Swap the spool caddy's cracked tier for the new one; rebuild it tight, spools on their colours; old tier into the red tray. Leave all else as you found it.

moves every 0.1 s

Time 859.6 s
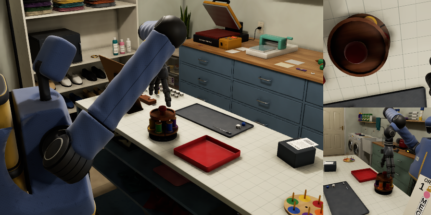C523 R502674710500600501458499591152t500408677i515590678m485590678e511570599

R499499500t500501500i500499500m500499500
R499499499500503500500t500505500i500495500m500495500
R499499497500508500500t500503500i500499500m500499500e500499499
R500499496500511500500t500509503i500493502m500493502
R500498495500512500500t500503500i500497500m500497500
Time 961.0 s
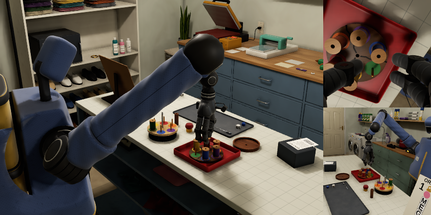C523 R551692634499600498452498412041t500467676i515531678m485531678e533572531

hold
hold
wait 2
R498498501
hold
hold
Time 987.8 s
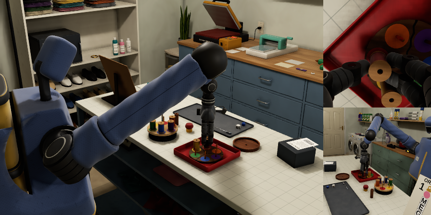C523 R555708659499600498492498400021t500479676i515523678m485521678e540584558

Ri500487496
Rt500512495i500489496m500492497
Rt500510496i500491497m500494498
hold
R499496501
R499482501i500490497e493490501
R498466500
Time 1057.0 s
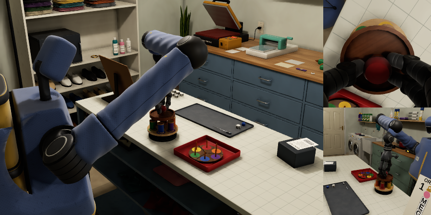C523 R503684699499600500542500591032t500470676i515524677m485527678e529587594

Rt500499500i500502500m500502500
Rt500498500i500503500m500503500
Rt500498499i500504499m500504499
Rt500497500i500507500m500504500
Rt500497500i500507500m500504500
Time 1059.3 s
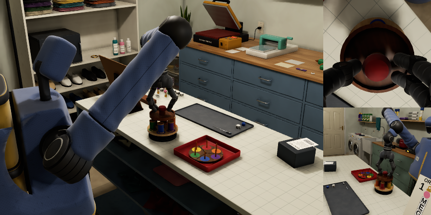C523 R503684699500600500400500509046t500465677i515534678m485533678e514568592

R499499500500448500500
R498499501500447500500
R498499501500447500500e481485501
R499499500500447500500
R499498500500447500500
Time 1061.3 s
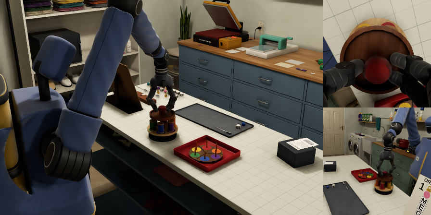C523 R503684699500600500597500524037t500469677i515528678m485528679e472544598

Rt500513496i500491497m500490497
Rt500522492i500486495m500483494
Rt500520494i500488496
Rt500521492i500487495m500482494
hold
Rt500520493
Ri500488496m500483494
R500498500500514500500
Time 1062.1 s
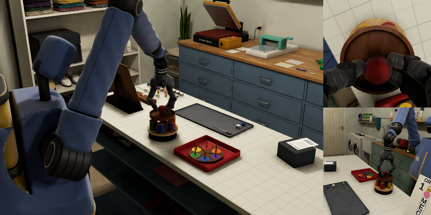C523 R503684699500600500597500524032t500471676i515524677m485527678e472544598

R500498500500536500500
R499498500500551499500
R499498500500555499500t500523491i500485495m500480493
R498498500500555499500t500526490i500483494m500478492
R498498499500555499500t500528488i500480493m500475491
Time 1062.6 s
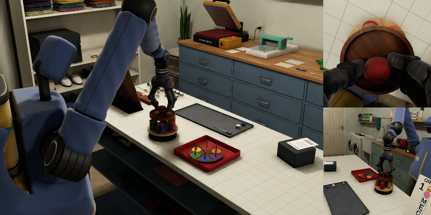C523 R503684700500600500581500442031t500472676i515524677m485527678e486549594

R498498499500555499500e527513496
R497498499500555500500
R497498499500555500500t500527489e525515498
R497498500500553499500
R496498500500552499500
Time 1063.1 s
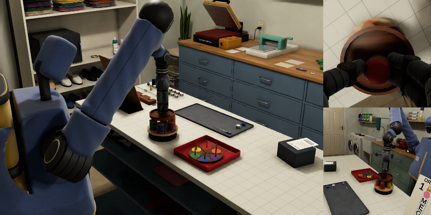C523 R504684699500600500493500400031t500472676i515524677m485527678e499556592

R496498500500552500500
R496498501500553500500e521518501
R496498501500553500500e518517502
R496498502500552499500
R496498502500552499500
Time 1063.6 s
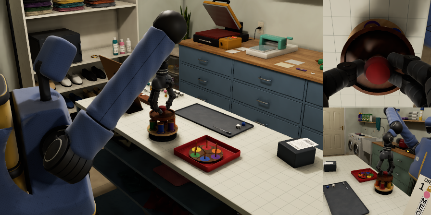C523 R504684699500600500413500450031t500472676i515524677m485527678e511565591

R496498502500552500500
R497498502500551500500i500482493m500476491e516518504
R497498503500550500500
R497498503500550499500
R498498503500550499500e512516505
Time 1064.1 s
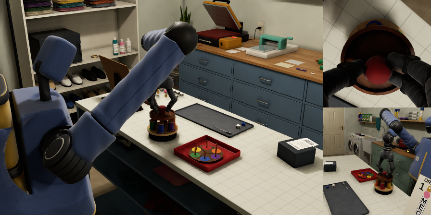C523 R503685699500600500409500542031t500472676i515524677m485527678e520575592

R498498503500550499500
R498498503500550500500e510515504
R499498502500550500500
R499498503500550499500
R500498502500550499500e509515505
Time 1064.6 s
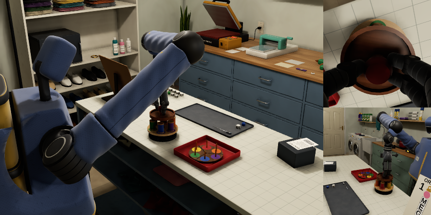C523 R503685699500600500480500598031t500472676i515524677m485527678e526583593

R500498502500550499500
R500498502500544500500
R500499501500525500500
hold
R500498501
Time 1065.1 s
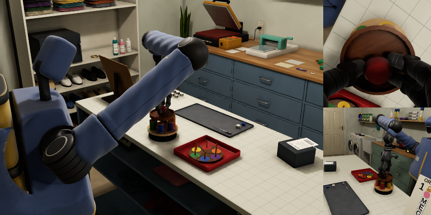C523 R503685699500600500539500592031t500472676i515524677m485526678e530588594

hold
hold
R501498501500500500500t500519493i500488496m500484495
Rt500504499i500497499m500496499
Rt500499500i500501500m500501500
Rt500498500i500503500m500503500
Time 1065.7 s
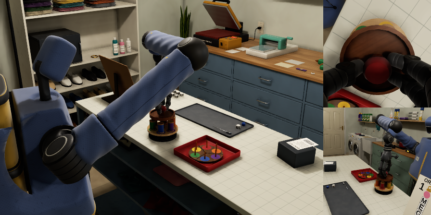C523 R503685699499600500539500592034t500469676i515525677m485527678e530589594

Rt500498500i500504500m500504500
Rt500498500i500504500m500504500
hold
Rt500498499
R498499501500494499500t500499500e497496501
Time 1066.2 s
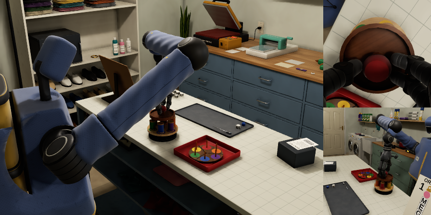C523 R503684699500600500539500592042t500466676i515530677m485532678e530588594

R498499501500476500500t500501500i500502500m500502500
R498498500500459500500t500500501i500503500e492489499
R499499500500452500500
R498499500500451500500e490487499
R499499501500450500500i500501501
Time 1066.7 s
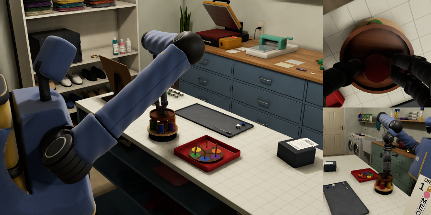C523 R503684699500600500471500596045t500466677i515533677m485533678e525582593

R499499500500450500500e490486499
R499499500500449501500
R498498500500449501500e488485499
R499499501500449500500
R499498501500449500500
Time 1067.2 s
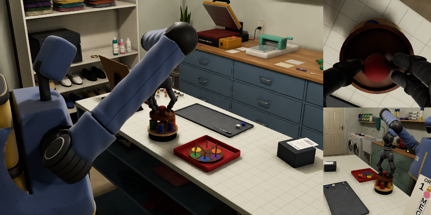C523 R503684699500600500405500532045t500465677i515533678m485534678e519573592

R498499501500449500500e485485500
R499499500500449500500
R499498500500449500500
R499498500500449500500e483484500
R499499500500449500500
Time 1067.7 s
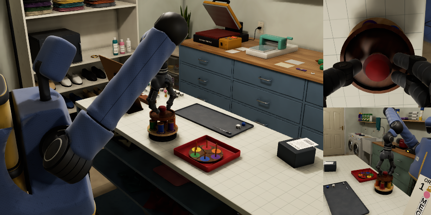C523 R503684699500600500419500441045t500465677i515533678m485534678e510565592

R498499500500448501500e481484501
R499499501500455501500t500505500i500494500m500495500
R499499501500475500500
Rt500505500i500494500m500495500
Rt500501500i500495500m500495500
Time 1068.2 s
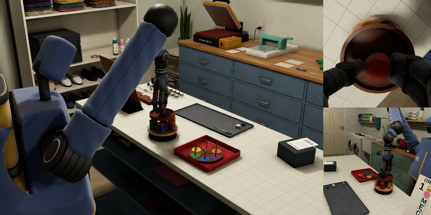C523 R503684699500600499467499405037t500469677i515529679m485529678e503559592

Ri500499500m500495500
Rt500511497i500492497m500494498
Rt500523492i500483494m500486495
Rt500526490i500480493m500483494
Rt500521493i500484495m500487496
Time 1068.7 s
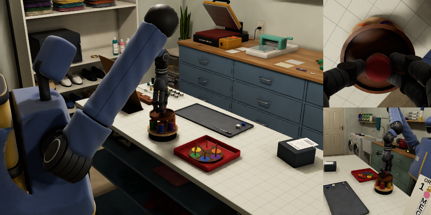C523 R503684699500600499467499406032t500472676i515527678m485526678e503559592

Rt500519493
Ri500485495m500488496
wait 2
R499498500501517500500
R499498499501533500500
R499498499500540500500t500522492i500483494m500486495e516513500
R498498500500538499500t500525490i500481493m500484494
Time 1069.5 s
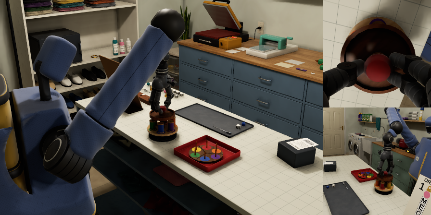C523 R503684699500600500428500430032t500472676i515527678m485526677e508563591

R498498500500524499500t500528489i500479493m500481494
hold
hold
Rt500527489m500482494
R498498500500503500500
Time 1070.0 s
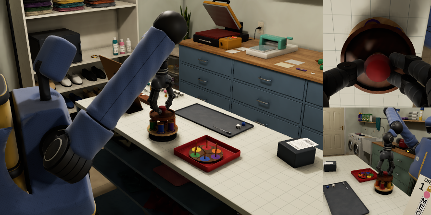C523 R503684699500600500419500441032t500472676i515527678m485525677e510565591

R498498500500516500500
R498498499500531500500
R498498499500539500500e512513502
R497498500500537499500
R497498500500523499500
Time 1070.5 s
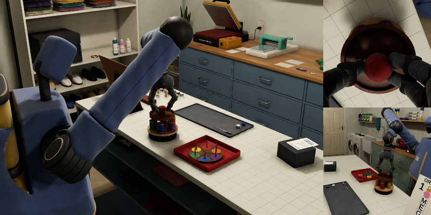C523 R504685699500600500400500493032t500471676i515526678m485525677e515569591

R497498500500509500500
hold
hold
R497498500500516500500
R497497500500532500500
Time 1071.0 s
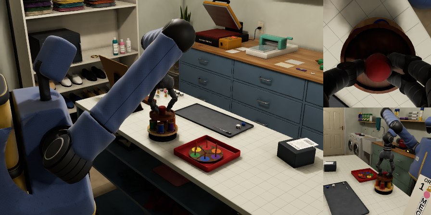C523 R504685699500600500401500514032t500471676i515526678m485525677e517571591

R497497500499539500500e509512504
R497498500499538499500
R497497500500524499500
hold
R497497501500501500500
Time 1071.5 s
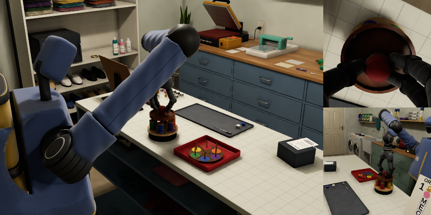C523 R504685699500600500416500554032t500471676i515526678m485525677e521576592

hold
R497497501500503500500e497498502
R497497501500517500500e492492502
R497497501500531499500
R497497501500538499500e500502503
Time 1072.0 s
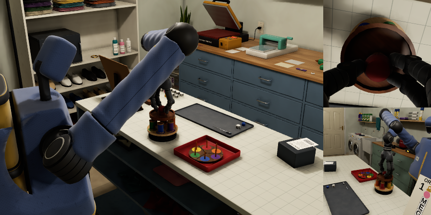C523 R503685699500600500436500577032t500471676i515526678m485525677e520575592

R498497501500538500500t500526489i500481493m500484494e496497502
R498497502500524500500
R498497502500509500500
hold
Rt500529488i500480493m500482494
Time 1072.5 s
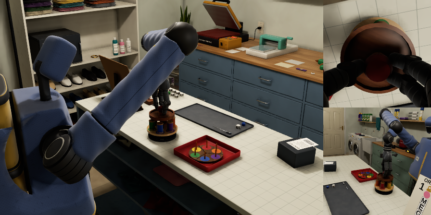C523 R503685699499600500460500592032t500471676i515526678m485525677e520574591

R499497502500503499500
R499497502500517499500
R499497502500532500500e499501502
R499497502500540500500e496496502
R499497502500539499500
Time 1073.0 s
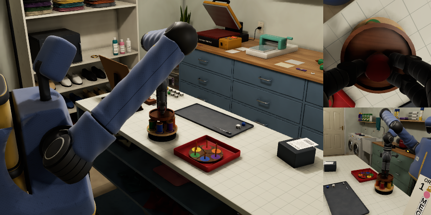C523 R503685699500600500504500600031t500471676i515526678m485525677e520574592

R499497501500525499500
hold
R500497500500503500500t500527489
hold
hold
Rt500520493i500485496m500486496
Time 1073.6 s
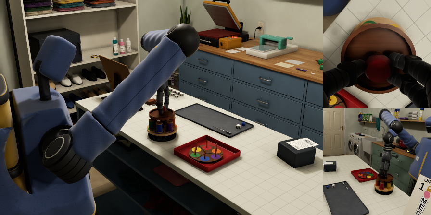C523 R503685699500600500519500598031t500472676i515526678m485526677e521576592

R500497500t500507498i500495499m500495499
Rt500499500i500501500m500501500
Rt500498500i500502500m500502500
Rt500497500i500502500m500503500
Rt500497500i500503500m500504500
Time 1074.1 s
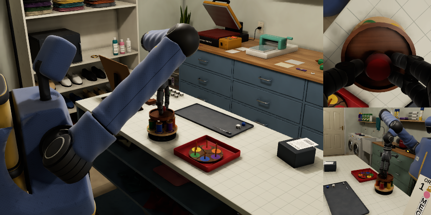C523 R503684699500600500520500598038t500468677i515530678m485529678e521576592

Rt500491500i500509499m500510500
Ri500510499
Ri500506500
hold
R499497501t500497500i500503500m500504500
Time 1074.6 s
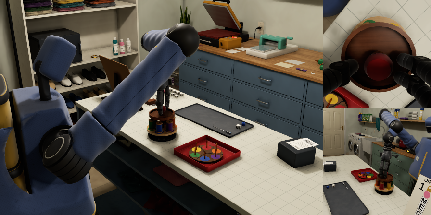C523 R503684699500600500520500598056t500460677i515539678m485538678e521576592

R499485501e489488499
R498471500t500496500i500504500m500504500e476472495
R497459500t500495500i500505500m500505500e473469493
R498454500e477475494
R500460501t500495500i500505500m500506500e482482496
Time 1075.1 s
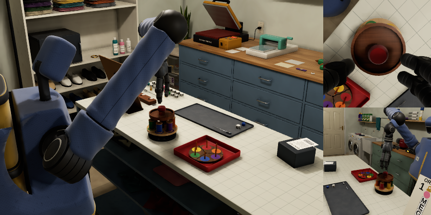C523 R503666699500600500520500598068t500454677i515545678m485544678e511563588

R500470501t500496500
R499483500m500503500
R498494500
hold
hold
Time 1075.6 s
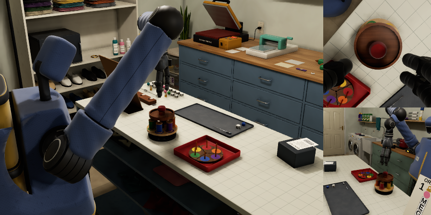C523 R503660699500600500520500598074t500451677i515547678m485548678e507560587

hold
hold
hold
hold
hold
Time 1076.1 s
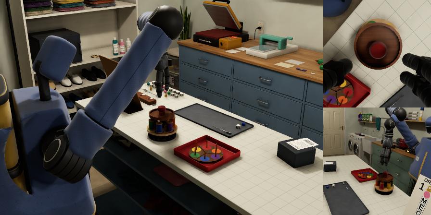C523 R503660699500600500520500598074t500451677i515548678m485548678e507560587

done
